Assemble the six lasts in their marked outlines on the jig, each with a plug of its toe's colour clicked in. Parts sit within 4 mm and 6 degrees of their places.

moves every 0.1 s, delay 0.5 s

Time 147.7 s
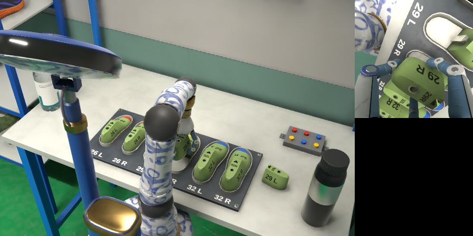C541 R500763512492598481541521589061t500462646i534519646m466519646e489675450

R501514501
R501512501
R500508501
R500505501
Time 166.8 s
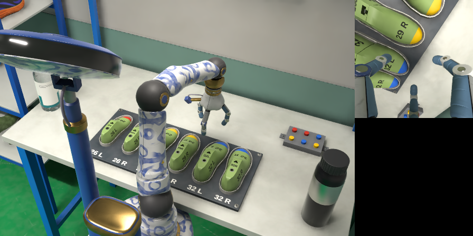C541 R531759546499600500543501590094t500440647i546526646m454526646e481681484

R530524517t500512489i491495496m509495497
R519517511501500499500t500512487m506497499
R509508505t500511491
R503503502t500509496i498499500
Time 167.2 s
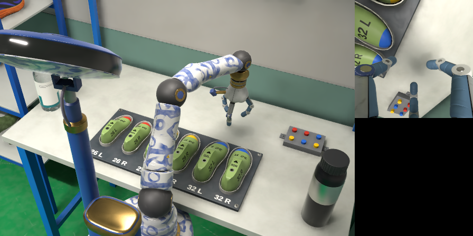C541 R557762561499600499543502590063t500452647i531518638m470517637e495694506

Rt500507499
Rt500505500
Rt500496501i495497497m505497497
Rt500502500i500500501m500499500
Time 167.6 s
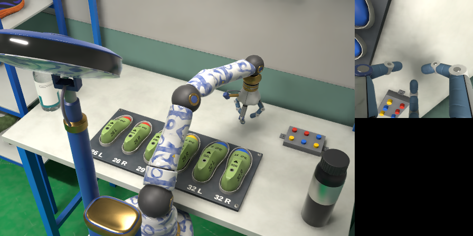C541 R569770567500600499543501590039t500467635i521512632m479512633e507707515

Ri501500501 B500494500
Rm498501501 B500483500
B500470500
B500460500
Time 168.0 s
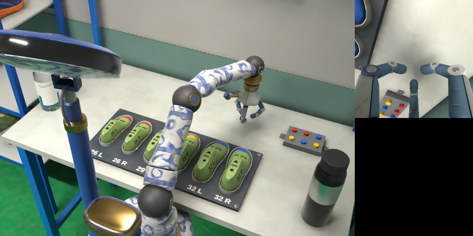C541 R569771567500600500543500590031t500475633i520512632m480512633e507707515

R501500499 B499453500
B499448500
B499446500
B500446500
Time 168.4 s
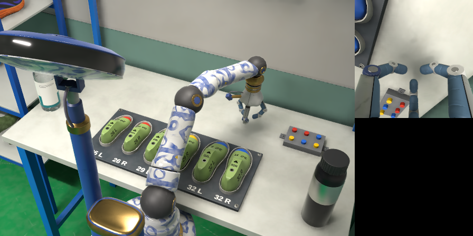C541 R571771566500600500543500591030t500476633i520511633m480511632e510707514

B500451500
B500458500
B500468500
B500479500
